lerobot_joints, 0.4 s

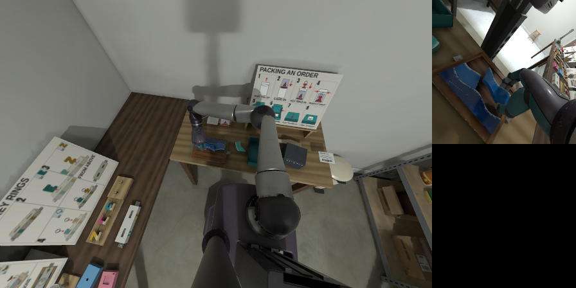R joints -7 92 74 67 -56 97 -127, 397 317 859, 0 -1 -100, -95 -33 0, 37, tips 15 19 124, 23 72 125, 6 72 125, -10 42 56, -22 42 51. Torso joints 763. Base. Camera 7 168 1629, 47 8 -88, 18 -98 0
{"j1.pos": -7.1, "j2.pos": 92.3, "j3.pos": 73.6, "j4.pos": 67.4, "j5.pos": -56.0, "j6.pos": 96.6, "j7.pos": -127.2, "grip.pos": 39, "thumb_x.pos": 15.1, "thumb_y.pos": 19.3, "thumb_z.pos": 124.4, "index_x.pos": 23.3, "index_y.pos": 71.6, "index_z.pos": 124.7, "middle_x.pos": 5.9, "middle_y.pos": 71.6, "middle_z.pos": 125.2, "ring_x.pos": -9.8, "ring_y.pos": 42.2, "ring_z.pos": 56.1, "little_x.pos": -21.6, "little_y.pos": 41.8, "little_z.pos": 50.8, "t1.pos": 762.5, "forward.pos": 0.0, "left.pos": 0.0, "turn_left.pos": 0.0}

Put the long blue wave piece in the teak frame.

{"j1.pos": -7.7, "j2.pos": 92.9, "j3.pos": 73.1, "j4.pos": 66.8, "j5.pos": -56.5, "j6.pos": 96.1, "j7.pos": -127.9, "grip.pos": 23, "thumb_x.pos": 15.1, "thumb_y.pos": 36.3, "thumb_z.pos": 120.4, "index_x.pos": 23.3, "index_y.pos": 64.6, "index_z.pos": 123.7, "middle_x.pos": 6.3, "middle_y.pos": 62.5, "middle_z.pos": 122.1, "ring_x.pos": -9.9, "ring_y.pos": 42.8, "ring_z.pos": 56.1, "little_x.pos": -20.9, "little_y.pos": 41.0, "little_z.pos": 51.2, "t1.pos": 762.6, "forward.pos": 0.0, "left.pos": 0.0, "turn_left.pos": 0.0}
